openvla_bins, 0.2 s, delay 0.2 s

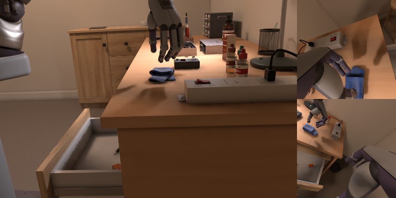R -338 -185 540, 5 95 32, 93 7 -36, 106, tips 16 -12 136, 28 115 137, 5 116 138, -18 116 134. L 30 -131 728, -6 81 58, -45 -54 71, 42, tips 17 -21 137, 25 -79 138, 6 -80 138, -14 -80 134. Camera 942, -5 -95 -32

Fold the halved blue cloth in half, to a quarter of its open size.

128 128 128 128 128 128 255 128 128 128 128 128 128 128 128 128 128 128 128 127 129 126 120 154 135 77 128 127 129 128 127 129 128 129 128 128 128 128
